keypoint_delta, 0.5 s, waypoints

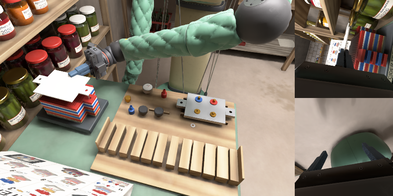R -107 1243 957, 45 87 20, -10 -18 98, 110. L -264 454 520, -71 0 -70, 0 100 0, 3. Base. Camera 1441, 0 74 67, 100 1 0

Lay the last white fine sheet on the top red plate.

R500500500500500500500500500 L500513502502496497502505498 B500500500
